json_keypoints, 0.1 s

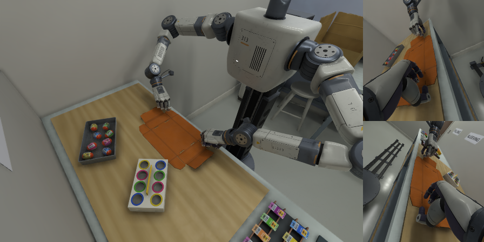R 408 -254 31, 3 16 -99, 18 97 16, 14, tips 17 26 106, 17 67 107, 6 43 74, -10 40 66, -21 39 60. L 382 72 30, 5 -15 -99, -33 93 -16, 14, tips 17 -26 106, 17 -67 107, 6 -43 74, -10 -40 66, -21 -39 59. Base. Camera 790 381 688, -43 -55 -71, -80 60 2
{"right": {"points": [404.5, -272.4, 149.1, 405.0, -270.2, 27.9, 411.1, -237.2, 33.3], "thumb": [17.3, 26.2, 106.1], "index": [17.4, 67.1, 107.2], "middle": [6.2, 43.3, 74.4], "ring": [-10.0, 40.2, 66.4], "little": [-21.2, 39.2, 59.8]}, "left": {"points": [375.3, 89.8, 148.7, 376.0, 87.9, 27.6, 387.3, 56.3, 32.9], "thumb": [17.1, -26.2, 106.3], "index": [17.4, -67.1, 107.3], "middle": [6.3, -43.3, 74.2], "ring": [-9.8, -40.1, 66.1], "little": [-21.4, -39.0, 59.5]}, "base": [0.0, 0.0, 0.000]}

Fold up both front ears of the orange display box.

{"right": {"points": [404.4, -272.1, 146.7, 404.8, -269.9, 25.5, 411.0, -236.7, 30.9], "thumb": [17.7, 26.5, 106.5], "index": [17.4, 67.2, 107.3], "middle": [6.1, 43.3, 74.5], "ring": [-9.8, 39.5, 66.1], "little": [-21.7, 39.2, 59.4]}, "left": {"points": [375.0, 89.8, 146.2, 375.7, 87.9, 25.0, 387.1, 56.0, 30.4], "thumb": [17.0, -25.9, 106.0], "index": [17.4, -67.2, 107.3], "middle": [6.2, -43.5, 74.7], "ring": [-9.9, -40.2, 66.7], "little": [-21.0, -39.7, 59.6]}}
